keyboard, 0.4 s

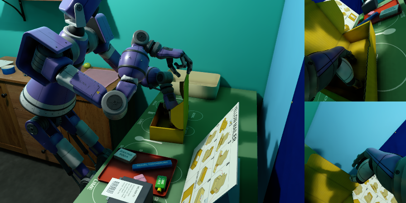R 124 377 970, 42 90 -9, 88 -43 -17, 28, tips 15 25 124, 24 68 125, 6 68 125, -10 40 66. L 78 684 1082, 1 100 -1, -33 1 94, 70, tips 15 -3 124, 24 -89 125, 7 -88 125, -10 -40 65. Base. Camera 1461, -1 47 88, 100 2 0

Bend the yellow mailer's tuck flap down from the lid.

R> d10 f33 w9 e2 L> x1
